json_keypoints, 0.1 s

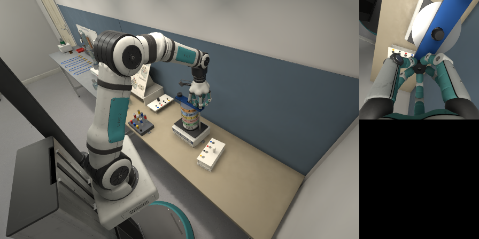R 570 187 1105, 0 0 -100, 97 -25 0, 26, tips 0 -21 145, 20 -9 145, 15 15 145, -10 17 145, -19 -5 144. Base. Camera 139 -397 1696, 33 64 -69, 85 -53 -9
{"arm": {"points": [570.7, 186.9, 1225.3, 548.1, 192.3, 1105.4, 592.3, 181.0, 1105.2], "thumb": [0.0, -21.0, 145.1], "index": [19.9, -9.2, 145.2], "middle": [14.6, 15.4, 144.7], "ring": [-10.4, 17.1, 144.6], "little": [-18.7, -5.1, 143.9]}, "base": [0.0, 0.0, 0.000]}

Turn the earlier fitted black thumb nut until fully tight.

{"arm": {"points": [571.9, 187.5, 1226.3, 557.2, 191.2, 1106.3, 586.8, 183.5, 1106.3], "thumb": [0.0, -4.9, 136.1], "index": [-1.4, 3.1, 130.8], "middle": [-3.0, 0.9, 131.3], "ring": [-0.6, -2.1, 132.1], "little": [0.9, -3.2, 132.7]}, "base": [0.1, 0.0, 0.000]}
